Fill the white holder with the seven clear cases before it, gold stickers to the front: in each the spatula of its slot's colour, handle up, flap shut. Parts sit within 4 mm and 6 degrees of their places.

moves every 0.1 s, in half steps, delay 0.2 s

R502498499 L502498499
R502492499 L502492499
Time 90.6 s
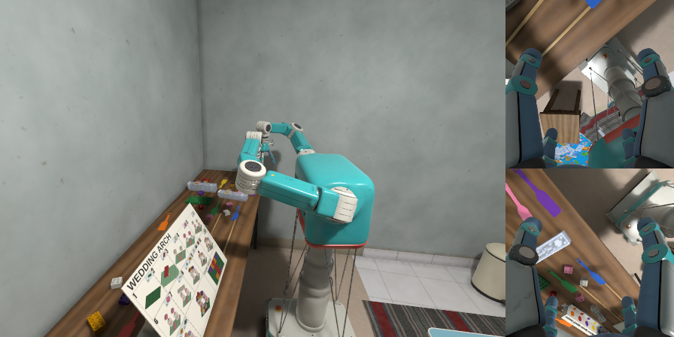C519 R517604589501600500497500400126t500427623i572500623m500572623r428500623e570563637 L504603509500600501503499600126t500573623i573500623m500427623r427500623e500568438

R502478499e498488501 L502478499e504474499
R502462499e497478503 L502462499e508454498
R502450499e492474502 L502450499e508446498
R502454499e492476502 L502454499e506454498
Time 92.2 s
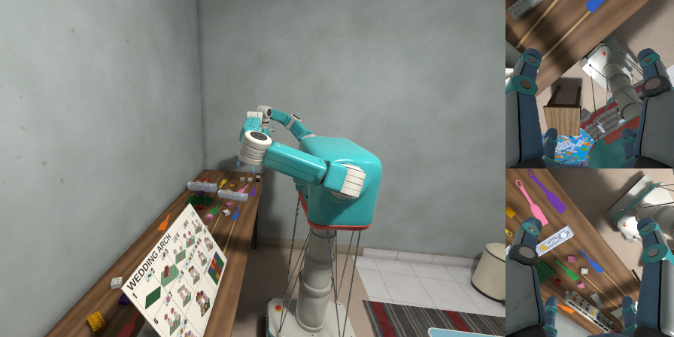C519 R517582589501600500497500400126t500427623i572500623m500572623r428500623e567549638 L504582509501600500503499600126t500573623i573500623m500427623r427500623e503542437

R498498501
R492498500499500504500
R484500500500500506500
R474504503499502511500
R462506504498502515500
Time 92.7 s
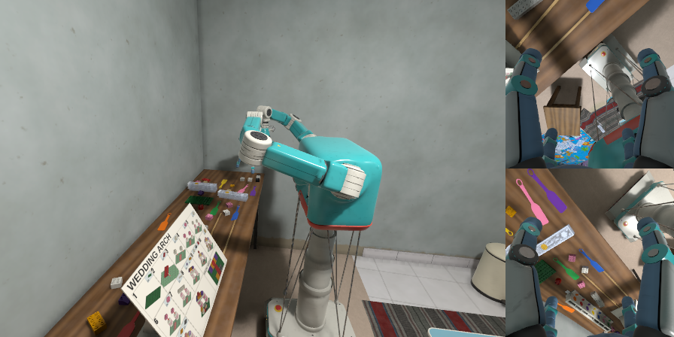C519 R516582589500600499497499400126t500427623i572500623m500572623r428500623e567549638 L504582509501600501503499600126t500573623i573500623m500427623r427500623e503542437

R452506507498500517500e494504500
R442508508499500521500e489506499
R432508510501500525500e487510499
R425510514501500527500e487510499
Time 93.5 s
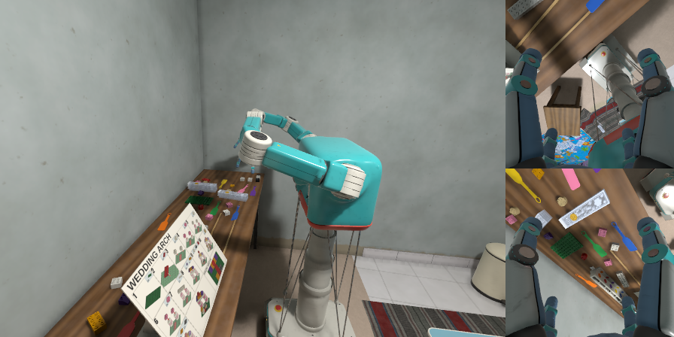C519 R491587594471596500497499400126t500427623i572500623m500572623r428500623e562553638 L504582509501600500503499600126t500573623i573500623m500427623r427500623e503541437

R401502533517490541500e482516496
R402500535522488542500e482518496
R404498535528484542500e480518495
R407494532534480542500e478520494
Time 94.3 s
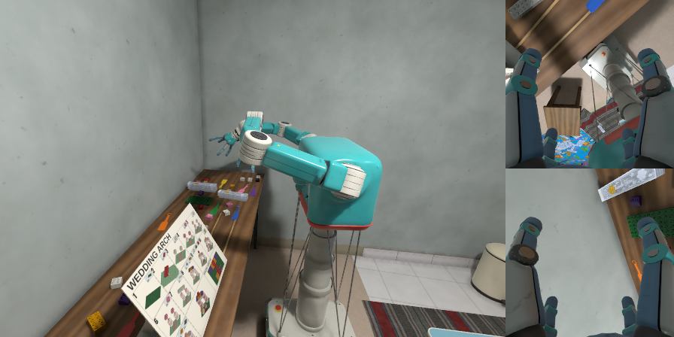C519 R447587608421560514509534407126t500427623i572500623m500572623r428500623e553560636 L504582509501600501503499600126t500573623i573500623m500427623r427500623e503542437

R445450467554452547500e488506495
R460450453558448544500e488504495
R477466440562446539500e486504494
R490484432565442534500e486502494
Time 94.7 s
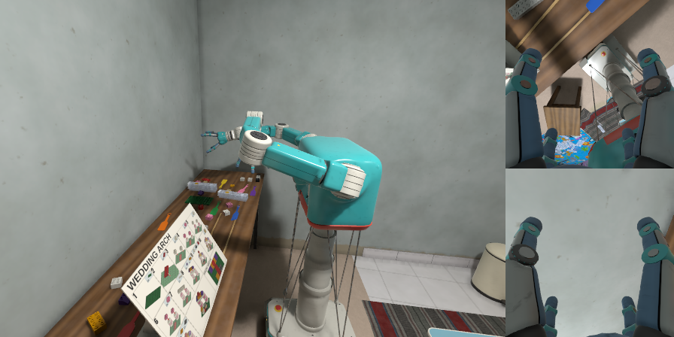C519 R431578605403525502517570431126t500427623i572500623m500572623r428500623e549562634 L504581509501600501503499600126t500573623i573500623m500427623r427500623e503541437

R504508431567440525500
R517532433569440518500
R527554439570440512500
R534572451570442506500e486502494
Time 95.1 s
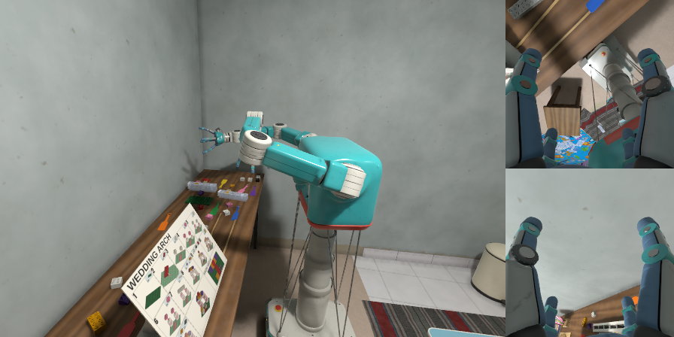C519 R428575590406509467516597480126t500427623i572500623m500572623r428500623e546562633 L504581509501600501503499600126t500573623i573500623m500427623r427500623e503541437

R536580465566444499500e485504492
R535582482559450488500e478500487
R531574494553456481500e475496484
R527568507549464476500e474496482
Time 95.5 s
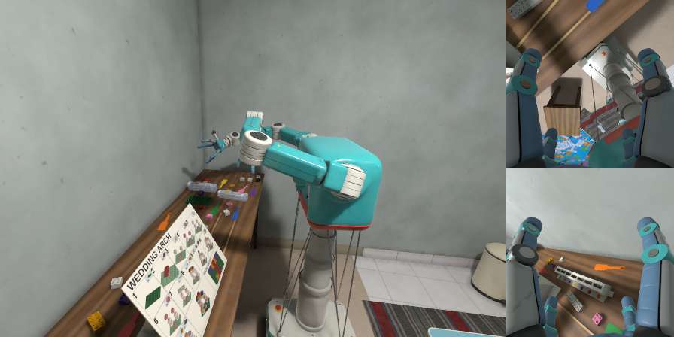C519 R435591578427530439508593537126t500427623i572500623m500572623r428500623e543563631 L504582509501600500503500600126t500573623i573500623m500427623r427500623e503542437

R523558516545472473500e469496479
R520548528543480469500e466492476
R518540536542486470500e471492477
R518532545542492470500e471492477
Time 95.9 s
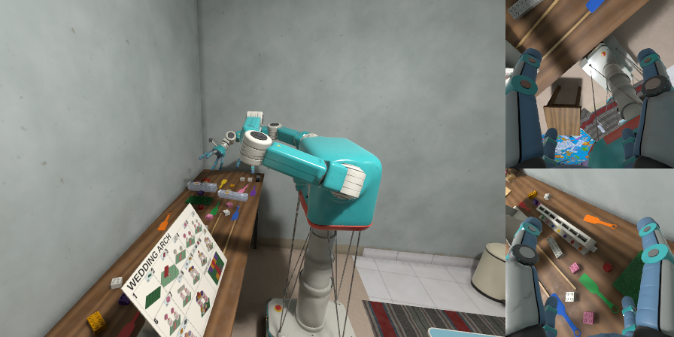C519 R441607579453564439507571570126t500427623i572500623m500572623r428500623e537562627 L504581509501600501503499600126t500573623i573500623m500427623r427500623e503541437

R519522549540496471500e475488478
R520512551538498473500e478488479
R518506549537500475500e480486479
R516500550534504478500e480488481
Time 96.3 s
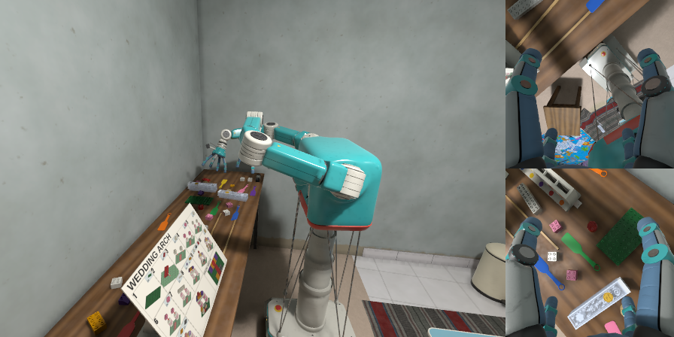C519 R446615589475588460514544588126t500427623i572500623m500572623r428500623e531560623 L504582509501600500503500600126t500573623i573500623m500427623r427500623e503542437

R514494544528506482500e483490484
R515492539524506483500e488496487
R513490532523506485500e488498487
R511490526518504489500
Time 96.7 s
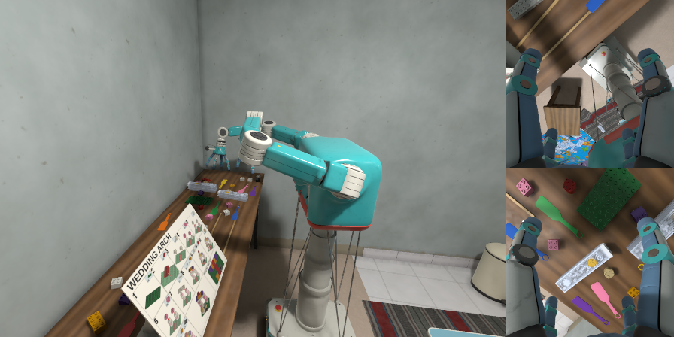C519 R449616601490598484522518596126t500427623i572500623m500572623r428500623e527557619 L504581509501600500503499600126t500573623i573500623m500427623r427500623e503541437

R508490521512504492500
R506492515509504495500
R505494505505502496500
hold
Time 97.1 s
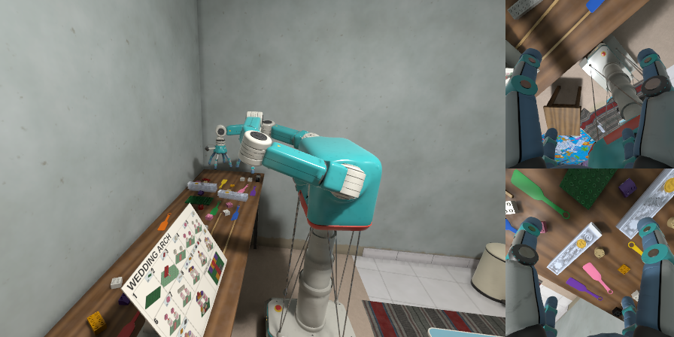C519 R452615607499600497526503596126t500427623i572500623m500572623r428500623e525556616 L504582509501600500503500600126t500573623i573500623m500427623r427500623e503542437

R502496499
hold
hold
hold
hold
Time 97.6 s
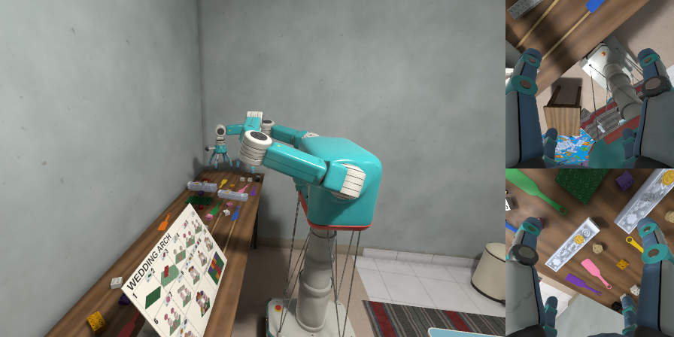C519 R452614608500600500527500596126t500427623i572500623m500572623r428500623e524556616 L504582509501600500503499600126t500573623i573500623m500427623r427500623e503542437

R502496499
R502494499
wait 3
Ri501500500r499500500
Ri506500498r494500498
Ri512500494r488500494
Ri518500489r482500489
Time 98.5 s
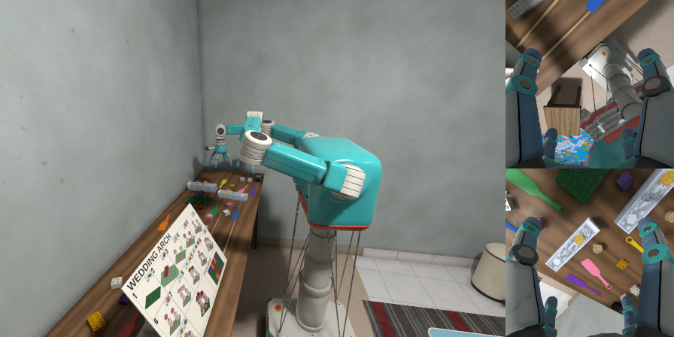C519 R452614608500600500527500596126t500427623i573500623m500572623r427500623e524556616 L504582509501600500503499600126t500573623i573500623m500427623r427500623e503542437

Ri517500489r483500489
Ri513500490r487500490
Ri508500493r492500493
Ri504500496r496500496
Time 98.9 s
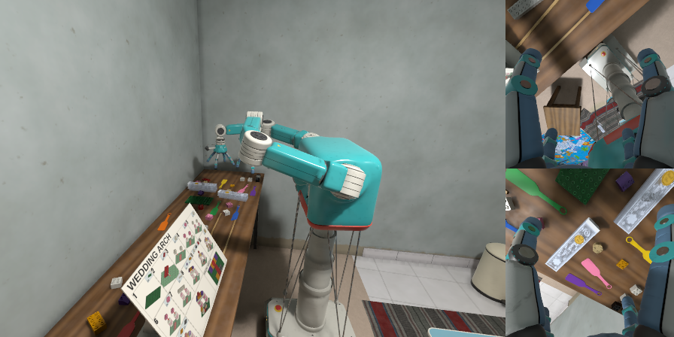C519 R452614608500600500527500596126t500427623i591500613m500572623r409500613e524556616 L504582509501600500503499600126t500573623i573500623m500427623r427500623e503542437

hold
R502504499t500506500m500494500 L504498493t500494500i494500500m500506500r506500500
R502528501t500512500m500488500 L507498471500504500500t500488500i488500500m500512500r512500500
R502558499t500512500 L509496442500510500500t500488500i488500500m500512500r512500500
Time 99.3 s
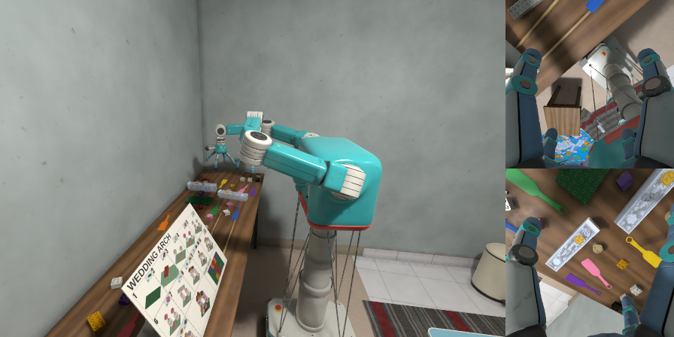C519 R452614608500600500527500596126t500427623i596500608m500572623r404500608e524556616 L504582509501600500503500600126t500573623i573500623m500427623r427500623e503542437

R502588499t500510499m500490499 L511496412500516500500t500490500i489500500m500511500r511500500e497496414
R502600499501498502500t500507500m500489500 L514498392500518500500t500494500i489500500m500511500r511500500e507484390
R502586501t500505500m500489500 L516498384500518500500t500495500i489500500m500511500r511500500
R502556501t500505500m500488500 L517496381500520500500t500495500i489500500m500511500r511500500
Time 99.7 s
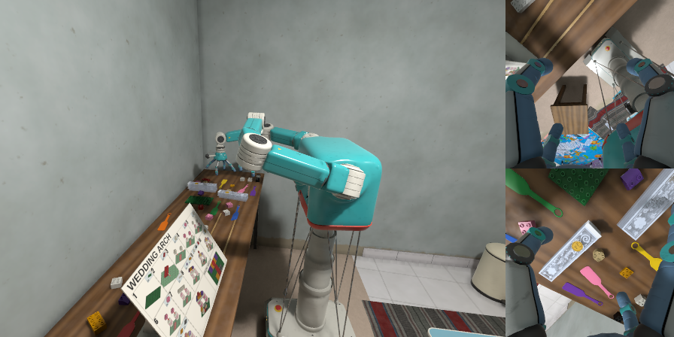C519 R452630608500600500527500596104t500441623i596500608m500559623r404500608e524562616 L505582494500600501512499599105t500559623i559500623m500441623r441500623e503542425

R502526499t500505500m500489500 L517498379498520499500t500494500i489500500m500511500r511500500
Rt500507500m500489500 L517498379498520499500t500493500i489500500m500511500r511500500
Rt500508500m500488500 L517496381500520500500t500492500i488500500m500512500r512500500
Rt500508500m500489500 L517496381500520500500t500491500i488500500m500512500r512500500
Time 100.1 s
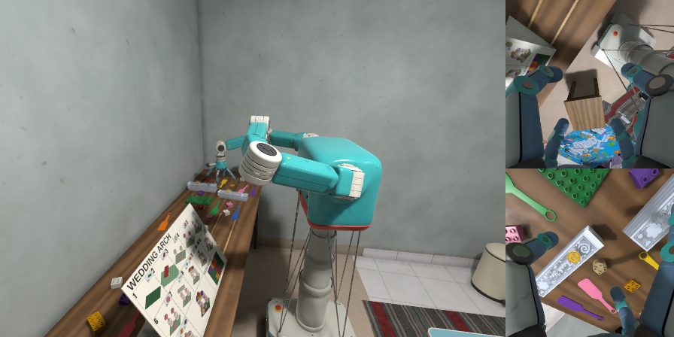C519 R452641608500600500526500597085t500448623i596500608m500546623r404500608e523569615 L508582468500600500527500596085t500552624i546500623m500454623r454500623e507542400

Rt500508500m500495500 L517498379498520499500t500491500i488500500m500512500r512500500
Rt500508500m500496500 L515498382498520499500t500491500i487500500m500513500r513500500
Rt500503500m500497499 L515498382500520500500t500488500i487500500m500513500r513500500e605502407
Rt500508498i499500501m500485496r501500501 L517498381500520500500t500487500i487500500m500513500r513500500
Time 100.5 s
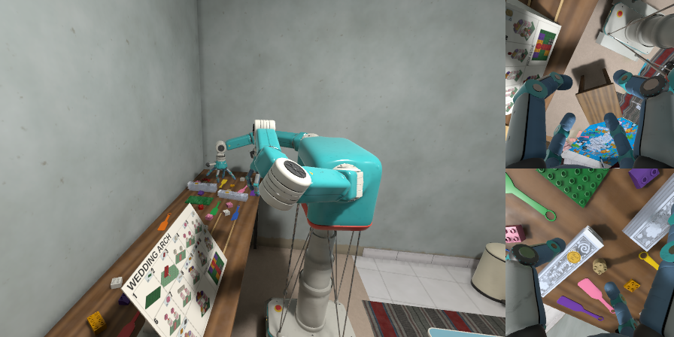C519 R452640608500600500526500597066t500457623i596500608m500536623r404500608e523568615 L511582441500600500541499591062t500542624i533500624m500467624r467500624e520546375

Rt500505500i501500500m500499500r499500500 L519496379498520501500t500487499i494500499m500506499r506500499
Rt500505500 L517496381498520501500t500487499i494500499m500506499r506500499
Rt500501501 L516498384500520500500t500497499i495500498m500505498r505500498
Rt500502500i499500501r501500501 L514498392500518500500t500492497i485500494m500515494r515500494
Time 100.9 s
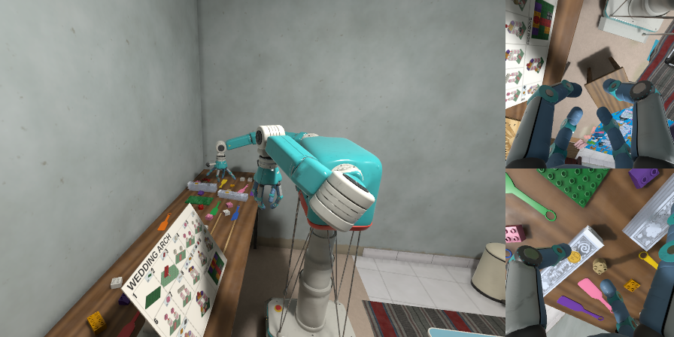C519 R452640608500600500526500597051t500464623i597500608m500529622r403500608e523568615 L514582415500600500554500584035t500528623i521500623m500479623r479500623e546546355

Rt500501500 L512496416498514501500t500496500i499500500m500501500r501500500
L508496446498510501500t500497501
L503498472t500499502i506500503
Lt500498499i496500499m500504499r504500499
